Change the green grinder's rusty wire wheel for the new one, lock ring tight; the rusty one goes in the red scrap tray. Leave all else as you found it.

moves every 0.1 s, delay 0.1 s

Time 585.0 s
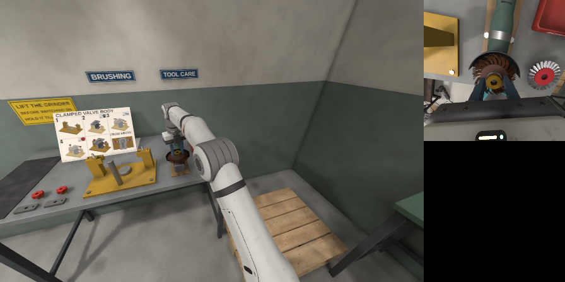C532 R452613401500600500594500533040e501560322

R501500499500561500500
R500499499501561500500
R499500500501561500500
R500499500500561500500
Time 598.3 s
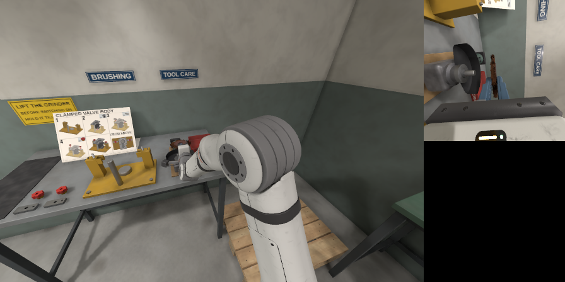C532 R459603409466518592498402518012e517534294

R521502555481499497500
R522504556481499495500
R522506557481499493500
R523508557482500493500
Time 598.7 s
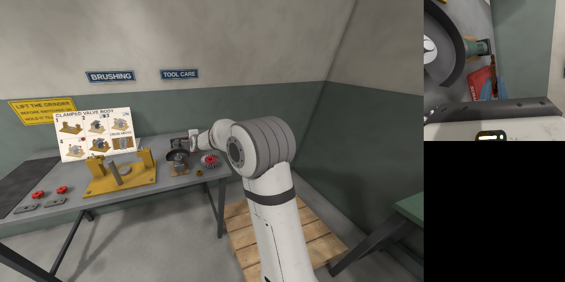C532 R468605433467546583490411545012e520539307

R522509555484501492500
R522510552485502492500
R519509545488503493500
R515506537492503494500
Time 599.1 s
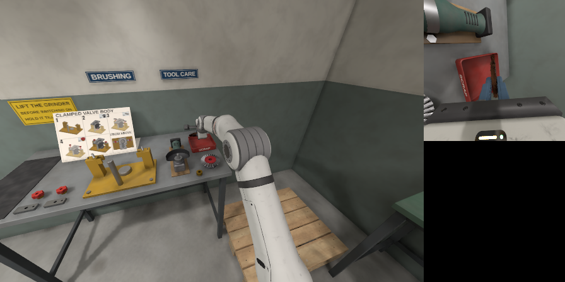C532 R477610455475567570482426564012e519556326

R510501525496502496500
R506500515499502498500
R503499506500501499500
hold
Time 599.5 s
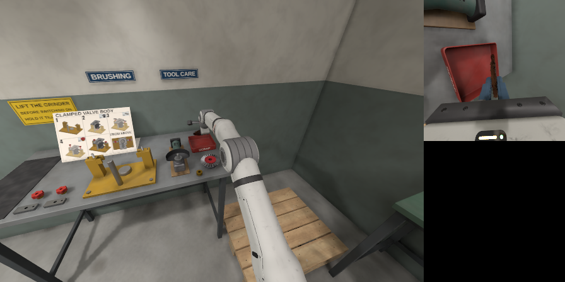C532 R480611462480571568480429568012e518564333

hold
hold
R499506507
R498514513
R498521517
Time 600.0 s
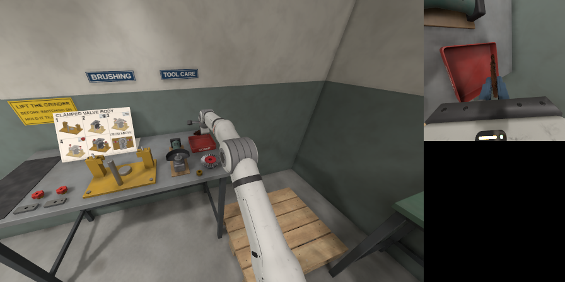C532 R480613465480571567480430568012e517569337

R497519515
R498516511
R498514508
R499510505
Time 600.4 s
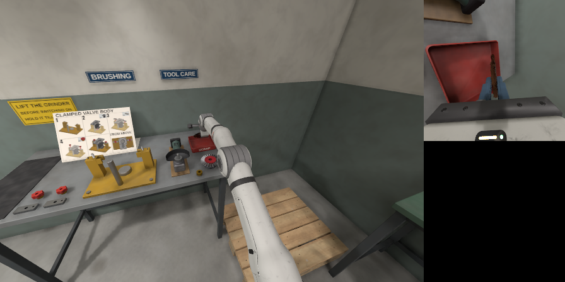C532 R479621470480571567480430568012e516578341

R499509504501501500522
R499506502
R499501500500500500500
R500500499
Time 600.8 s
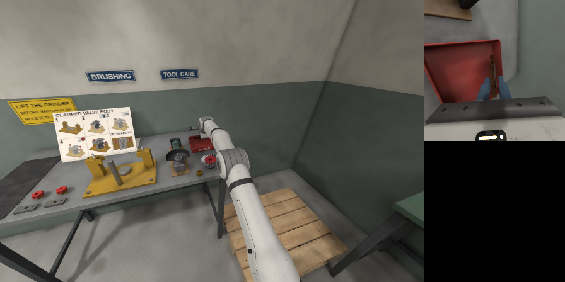C532 R478624472481571568481429568027e516581343

hold
hold
hold
R501501496
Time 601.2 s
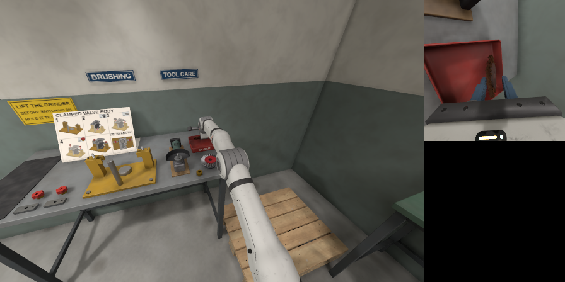C532 R478624471481571568480430568034e516581343

R502503492
R504505488
R504508486
R504511486
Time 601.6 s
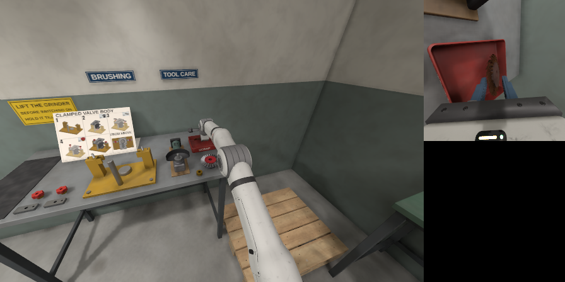C532 R480627467481571568480429568034e517573339

R503514488
R502515492
R501512495
R501508497
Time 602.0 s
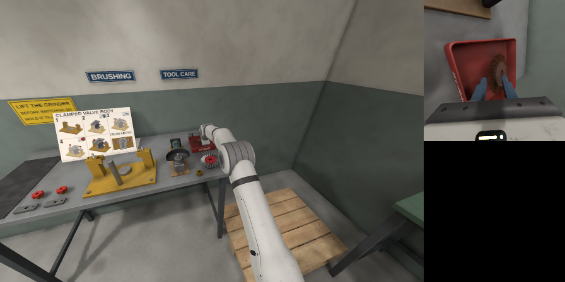C532 R481633464481571568480429568034e517570337

R501505498
hold
hold
R500500500
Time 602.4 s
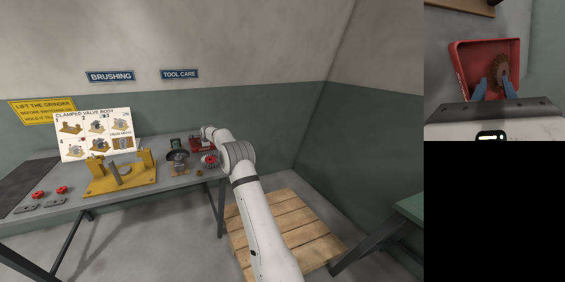C532 R481634463481571568480429568034e518570337

hold
R500498499
R502491493
R504482486
R506471477
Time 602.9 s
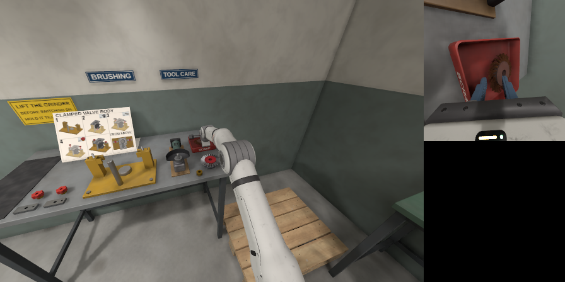C532 R481632461481571568480429568034e518566334

R508467470501500501500
R511469460507500502500
R515476451513499503500
R516485444518499504500
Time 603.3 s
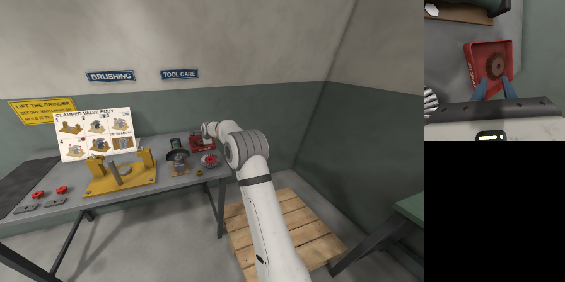C532 R485620447479565573482424563034e523547318

R517493443521499505500
R516497442524499507500
R516496441525498508492
R517496442523499507500
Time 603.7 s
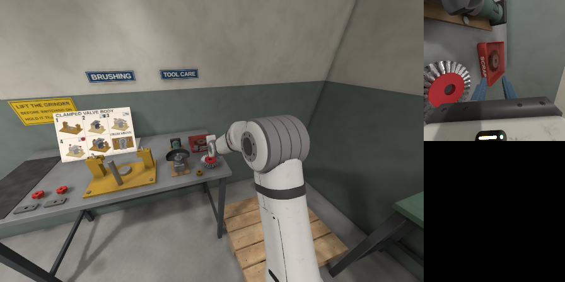C532 R492616426474541587487409539034e527536304

R516497444520499506500
R514498452516499506500
R512498462513499505500
R508499475510499504500
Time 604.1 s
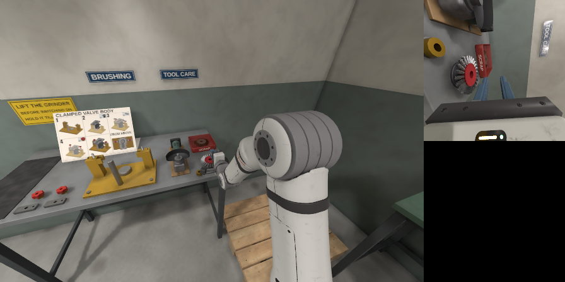C532 R499614401470508595497400508026e531531296

R505500485506500502500
R502500494503500501500
R500500498
hold
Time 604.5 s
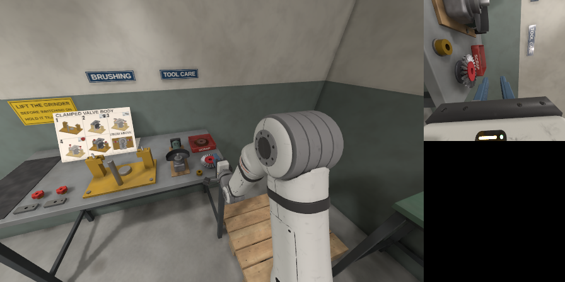C532 R501614395469500595500400500026e531532296

hold
hold
R500509500
R501519500
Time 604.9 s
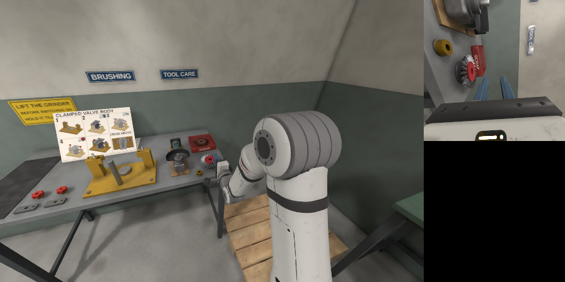C532 R501614395469500595500400500026e530532297

R501530500
R500534500
R500533501
R499528503
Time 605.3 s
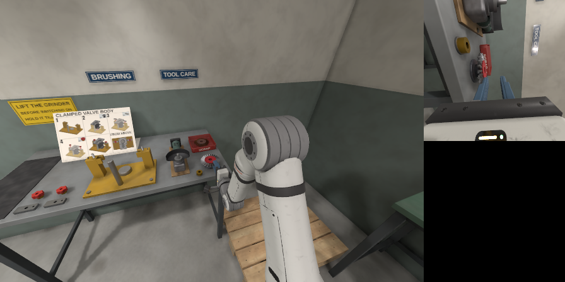C532 R502628395469500595500400500026e527540311

R497518509
R494510516
R494504521
R494501522
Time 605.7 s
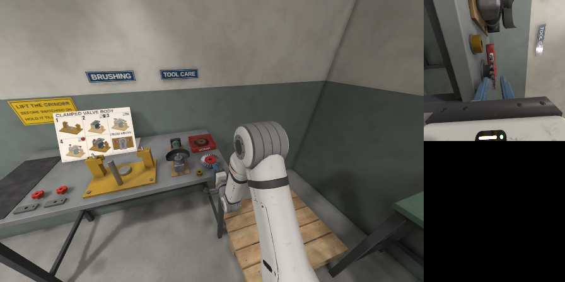C532 R500634401469500595500400500026e525546317

R495500518
R496500511
R498499505
hold
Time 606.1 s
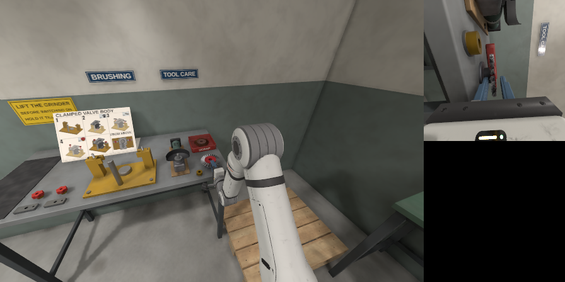C532 R498634407469500595500400500026e524547319

R500499500
R500500500500500500474
hold
hold
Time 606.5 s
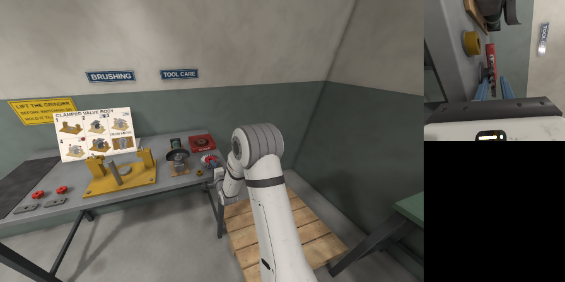C532 R498634407469500595500400500017e524547319

hold
hold
hold
hold
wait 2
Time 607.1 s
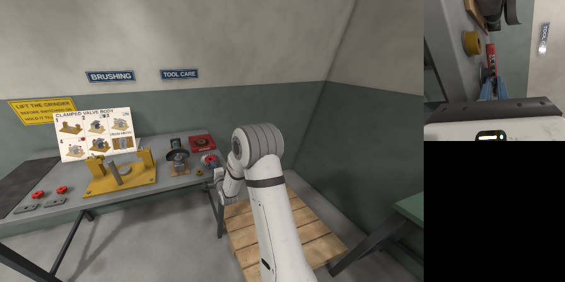C532 R498634407469500595500400500012e525547319

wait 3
R500489500
R499478500
R496469498
R489464497
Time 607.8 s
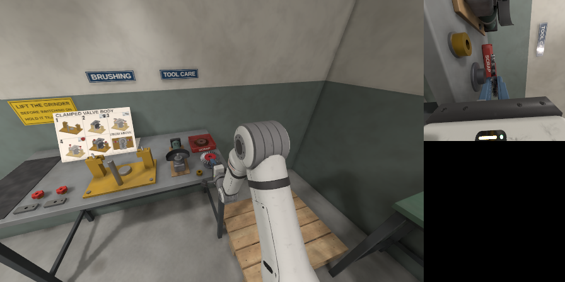C532 R497626407469500595500400500012e526542313

R478461494
R466462490
R455470487
R448479485
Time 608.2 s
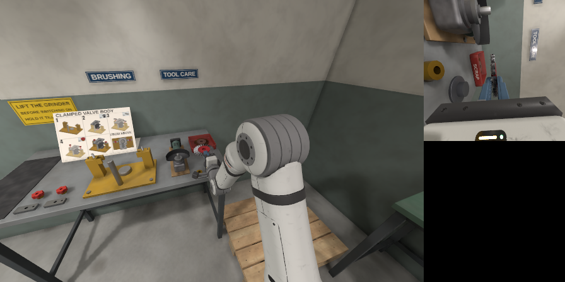C532 R487613404469500595500400500012e524536302

R446489484
R447495483
R454499486501499500500
R464500489
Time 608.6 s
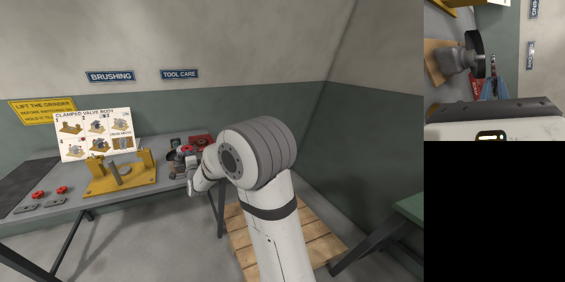C532 R462609396469500595500400500012e513535294

R476499492
R485499495
R494499498
R498500499
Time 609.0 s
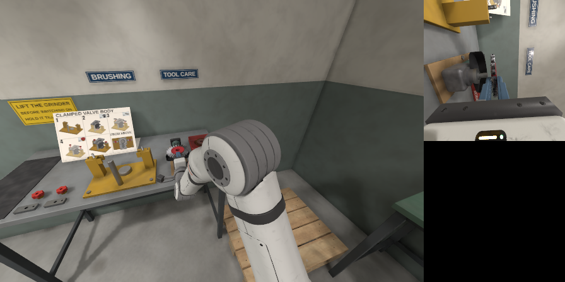C532 R455609394469500595500400500012e510535294

R500499499
hold
hold
R500505501497501499500
R500510501493501498500
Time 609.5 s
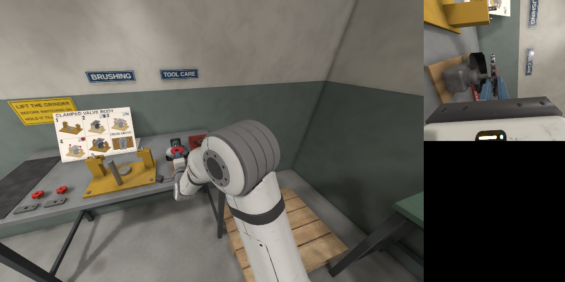C532 R455609393469500595500400500012e509536294

R499512501491500497500
R500510501492500497500
R500507502493500498500
R499505502495500499500
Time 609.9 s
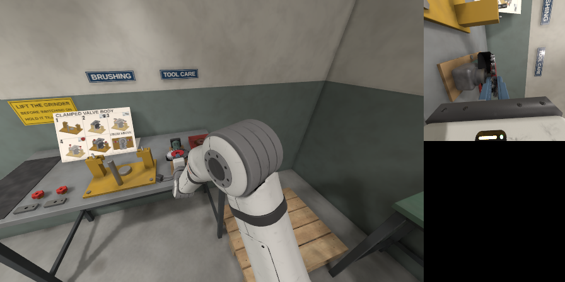C532 R455614394470514594496401513012e510535292

R500504501
R500505501
R500502500
R501500498
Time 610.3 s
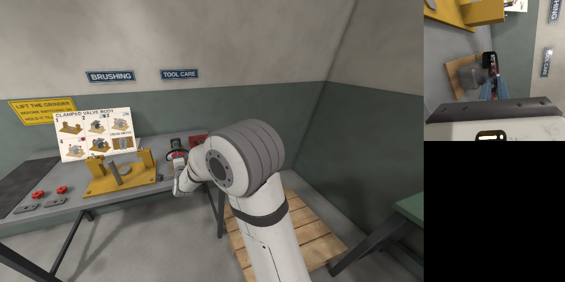C532 R454616394470517594495401516012e510535293

R502500496501500500500
R502501495502500500500
R501502496506500502500
R501504497509500503500
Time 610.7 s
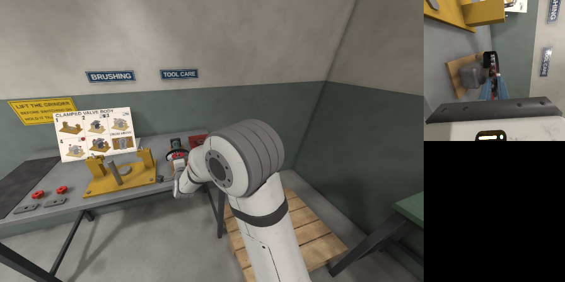C532 R455616393470515594496401514012e509536293

R501504499510500503500
R500503500509500502500
R500502502506500502500
R499501502
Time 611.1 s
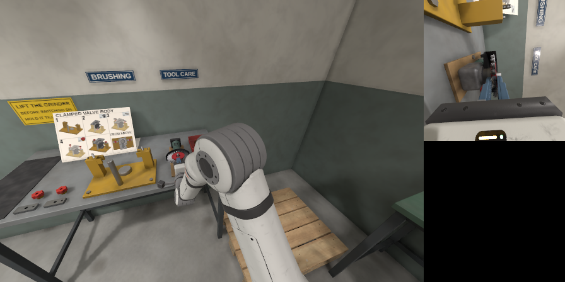C532 R455618393469501595499400501012e505540299

hold
hold
R500499501500500500514
hold
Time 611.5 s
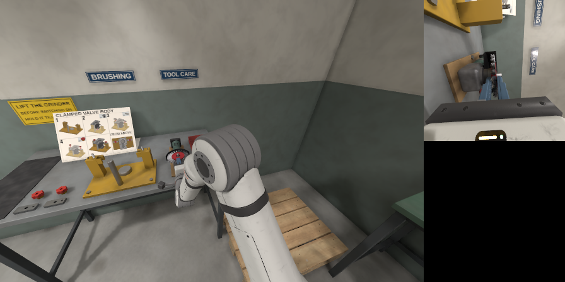C532 R455618393469500595500400500012e505540299

hold
hold
hold
hold
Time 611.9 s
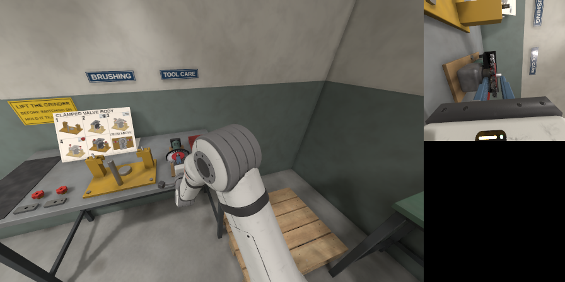C532 R455618394469500595500400500026e505540299

R500500498
R503500490
R506499481
R510498475
R511499475499500500500
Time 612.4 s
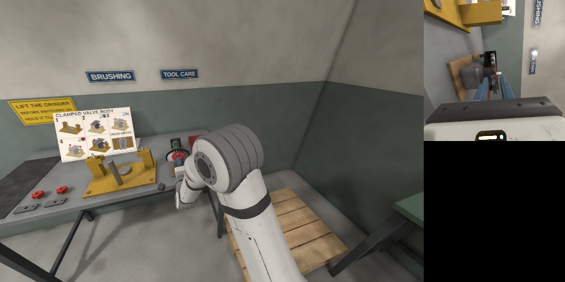C532 R456618388469500595500400500026e506538296

R511500483493499501500
R511500492486498503500
R515500498479497506500
R517501501473498507500
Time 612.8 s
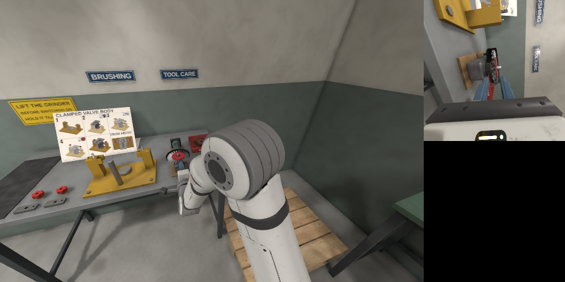C532 R461618382468509594502401510026e511533290

R520501502469499507500
R520502502467500505500
R520504503466502503500
R517504504467503501522
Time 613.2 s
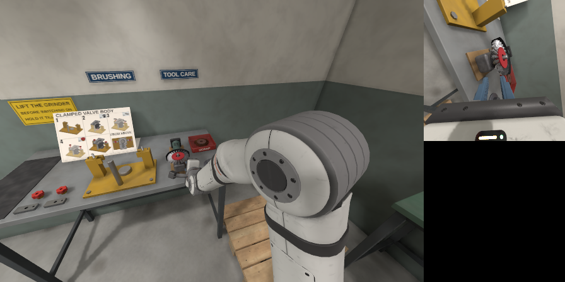C532 R468618383463544582510414550026e525527280

R514506505470504499500
R513507506473505497500
R512509508473505495500
R510510509471506492500
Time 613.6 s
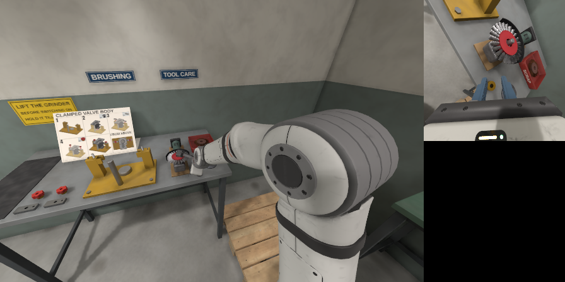C532 R475620386468575558514443581035e528527281

R509511510470507490500
R508511511472508488500
R508509510475508488500
R506507508479508488500
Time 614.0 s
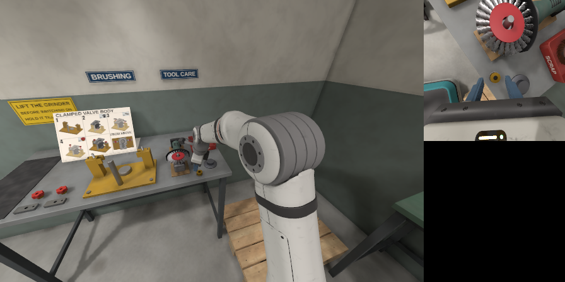C532 R479625391486597520519482597048e521536302

R505505506485506490500
R503503503490504494500
R502502501495502497500
hold
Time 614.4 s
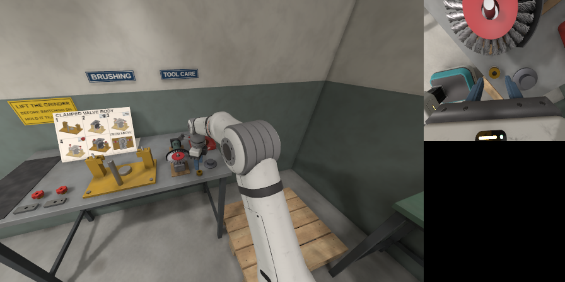C532 R481627393499600501526500597048e517543311

R500500500
R500499500500500500500
hold
hold
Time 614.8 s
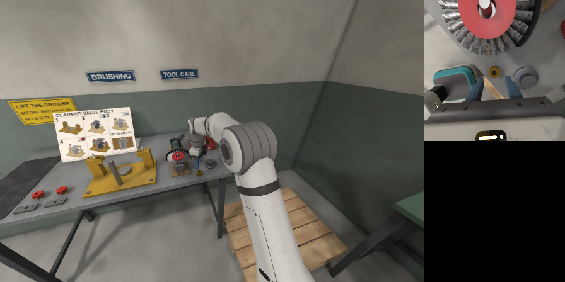C532 R481627393500600500526500597048e517543311

hold
hold
R500508500
R499516500
R499520500
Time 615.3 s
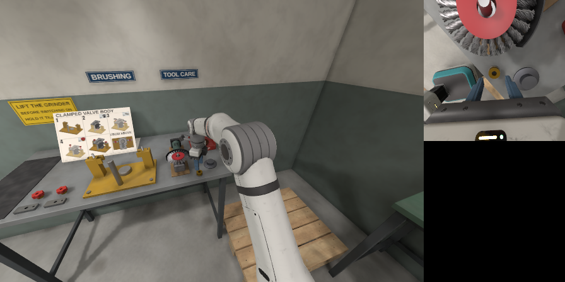C532 R481629393500600500526500597048e517543312

R499518500
R500517499
R500516500
R500512500
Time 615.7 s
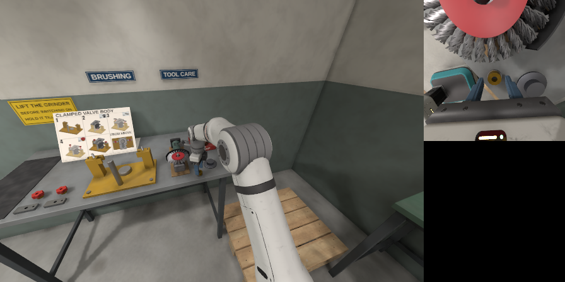C532 R481637393500600500526500597048e516545313

R500509500
R500505499
hold
hold
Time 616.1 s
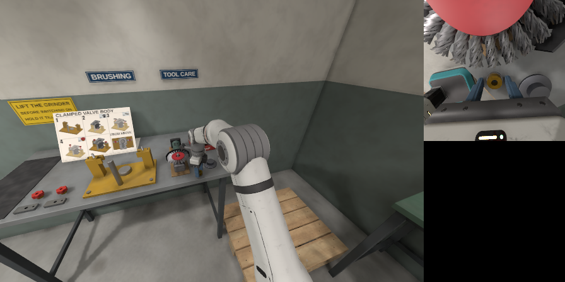C532 R480640393500600500526500597048e515546315

R500499500500500500460
R500500500500500500460
R500500500500500500460
R500500500500500500460
R500499500500500500465
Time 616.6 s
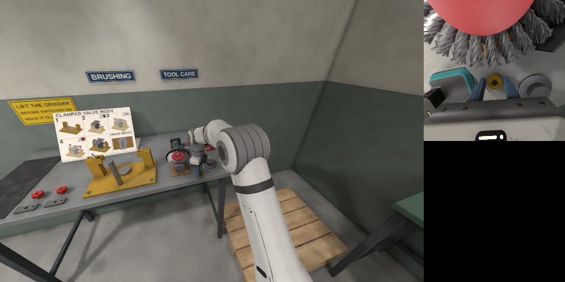C532 R480640393500600500526500597032e515546315

hold
hold
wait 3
R500489500
R500478500500499500500
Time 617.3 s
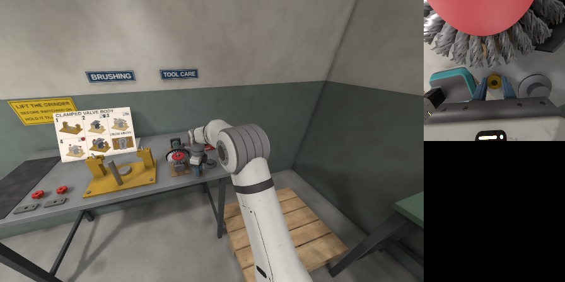C532 R480640393500600500526500597031e515546315

R500465500500494500500
R500456501500487500500
R499449501500478500500
R495448501499471500500
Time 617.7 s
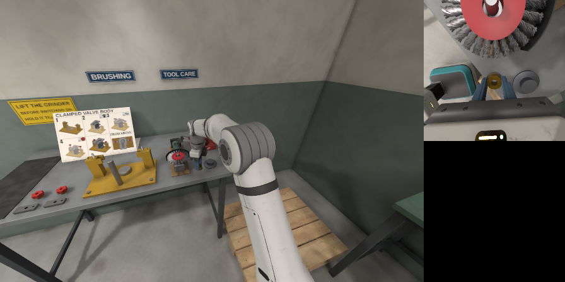C532 R480624393500600500513500599031e517543310

R485457504499467500500
R473470507500466500500
R461486511500467500500
R453496512500468500500
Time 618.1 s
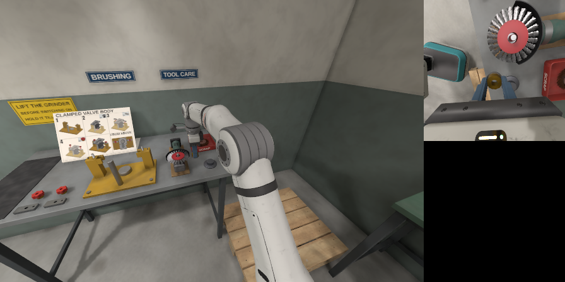C532 R472608395500600500465500594031e512547313

R455502512500472500500
R463502510500478501500
R476501507500485501500
R485501504500491501500
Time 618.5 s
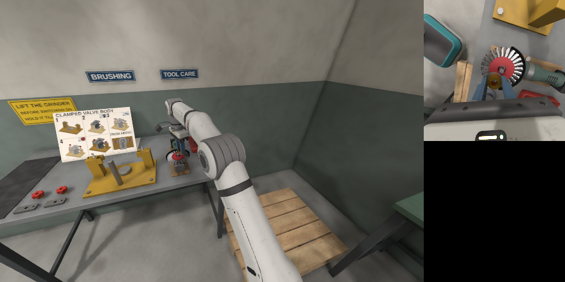C532 R455608400500600499433501574031e502558321

R493500501500496500500
hold
hold
hold
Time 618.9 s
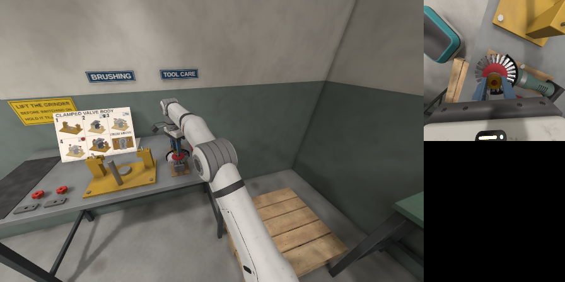C532 R452609400500600499429501571031e501560322

hold
R500503500
R500506501
R500507501501500500500
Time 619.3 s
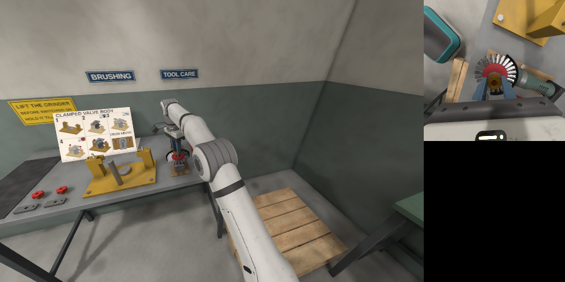C532 R452610401500600500429501571031e501560322

R500507500
R500506499
R500505499
hold
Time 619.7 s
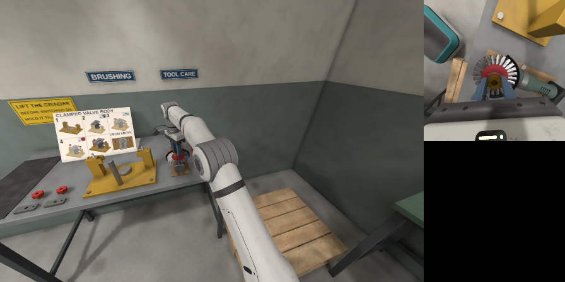C532 R452613401500600500429500571031e501559322

R500501500
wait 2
R500501500500523500500
R500501500500546500500
R500501500500556500500
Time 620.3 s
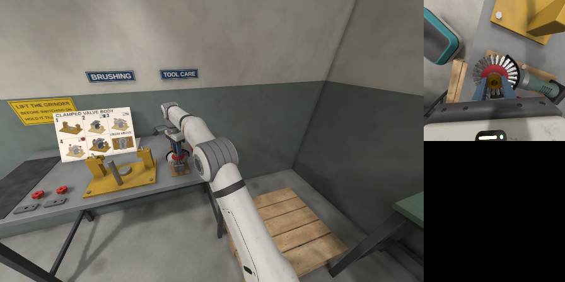C532 R452613401500600500446500584031e501559322

R500501501500557500500
R500501501500557500500
R501501501501556500500
R501501501501556499500
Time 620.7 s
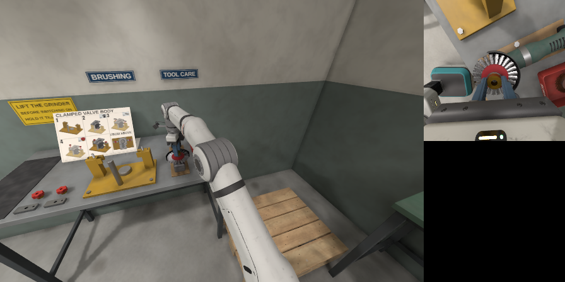C532 R452613401500600500525500597031e501559322

R501501501500557499500
R501501500500557499500
R501501500500557499500
R501501500500557499500
